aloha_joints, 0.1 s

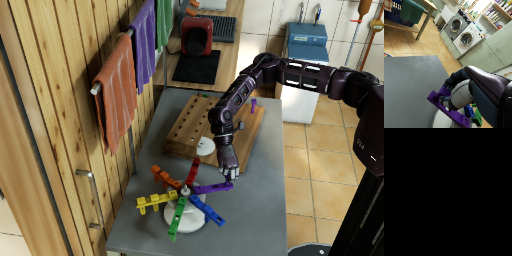R joints 85 52 -100 91 122 -55 -68, 486 -152 158, 4 2 -100, -2 100 2, 15, tips 13 25 104, 20 53 105, 5 53 105, -8 36 47, -18 35 43. Torso joints 751. Base. Camera 857 640 1093, -22 -73 -65, -96 27 2
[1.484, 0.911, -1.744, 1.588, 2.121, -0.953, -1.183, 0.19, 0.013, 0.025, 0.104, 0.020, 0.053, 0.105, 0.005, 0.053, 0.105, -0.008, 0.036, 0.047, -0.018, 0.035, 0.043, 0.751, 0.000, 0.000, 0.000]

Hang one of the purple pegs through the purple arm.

[1.435, 0.895, -1.742, 1.560, 2.110, -0.926, -1.214, 0.01, 0.014, 0.039, 0.100, 0.019, 0.046, 0.103, 0.005, 0.047, 0.102, -0.008, 0.036, 0.047, -0.018, 0.035, 0.043, 0.751, 0.000, 0.000, 0.000]
